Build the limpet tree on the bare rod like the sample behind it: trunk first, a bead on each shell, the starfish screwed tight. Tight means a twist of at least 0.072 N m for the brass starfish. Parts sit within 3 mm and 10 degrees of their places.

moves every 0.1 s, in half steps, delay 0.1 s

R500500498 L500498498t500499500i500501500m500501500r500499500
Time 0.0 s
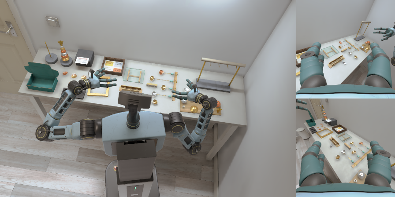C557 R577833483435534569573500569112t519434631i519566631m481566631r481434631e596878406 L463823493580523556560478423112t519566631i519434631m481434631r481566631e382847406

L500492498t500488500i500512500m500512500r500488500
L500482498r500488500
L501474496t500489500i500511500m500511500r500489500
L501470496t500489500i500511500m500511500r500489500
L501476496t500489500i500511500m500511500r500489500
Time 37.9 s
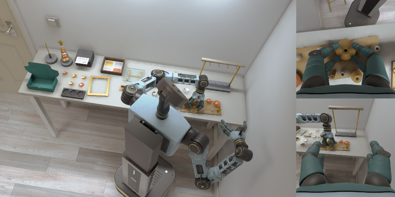C557 R649833423503534594600500497112t519434631i519566631m481566631r481434631e608878354 L611893485491593464403500524028t519522631i519478631m481478631r481522631e540841507

L485502464
L485502464500500500500
L486502469r500499500
L487502473
L490500480t500506500i500494500m500494501r500506500e497498504
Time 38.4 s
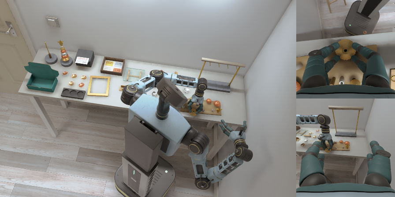C557 R649833423503534594600500497112t519434631i519566631m481566631r481434631e608878354 L609893478491593464403500524028t519522631i519478631m481478631r481522631e538843508

L493494484498498502500t500518500i500482500m500480500r500520500
L494488489494496501500t500521500i500479500m500473499r500527499
L494486489483492503500t500515500m500477499r500518500
L494488489473486505500m500492500r500507500
L494492487464482505500m500501500
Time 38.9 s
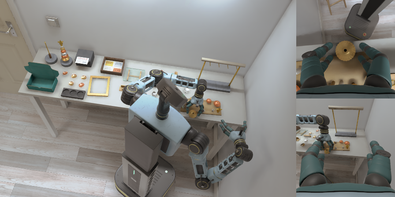C557 R649833423503534594600500497112t519434631i519566631m481566631r481434631e608878354 L608892475491591460402500521068t519542631i519459631m481453631r481545631e537843508

L496494487460478506500
L496496489462480505500r500499500
L496498491469484504500
L495498495479490502500
hold
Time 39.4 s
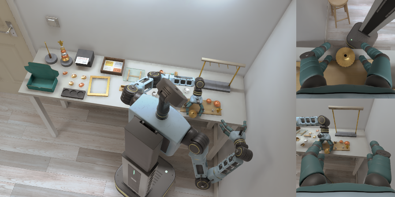C557 R649833423503534594600500497112t519434631i519566631m481566631r481434631e608878354 L608891473494580440400500510070t519543631i519457631m481456631r481544631e534848508

hold
hold
hold
L498500500
hold
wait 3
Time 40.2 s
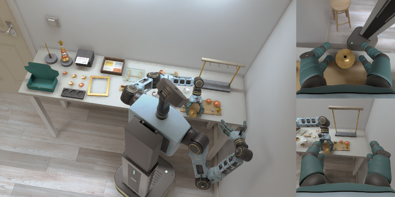C557 R649833423503534594600500497112t519434631i519566631m481566631r481434631e608878354 L608891472495577436400500507070t519543631i519457631m481456631r481544631e534849508

L498508498
L498518498
L498524498
L498526500
hold
hold
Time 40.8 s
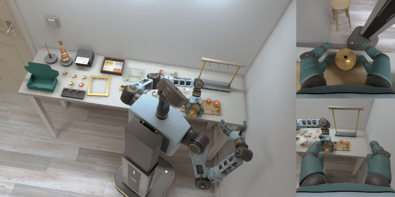C557 R649833423503534594600500497112t519434631i519566631m481566631r481434631e608878354 L608895472495577436400500507070t519543631i519457631m481456631r481544631e534850507

L498504500
Lt500496500i500505500m500505500r500494500
hold
Lt500496500i500505500m500506500r500490500
Lt500496500i500505500r500495500
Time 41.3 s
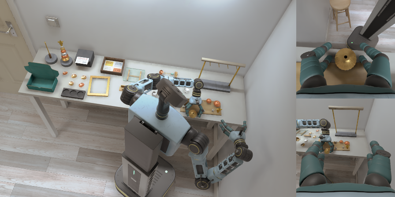C557 R649833422503534594600500497112t519434631i519566631m481566631r481434631e608878354 L608895472495577436400500507064t519540631i519460631m481457631r481543631e534850506

Lt500495500i500505500m500506500r500495500
Lr500495500
Lt500497500m500501500
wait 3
Lr500494501
Lt500497499i500505499m500506500r500494500
Lt500492499i500511499m500512500r500488500
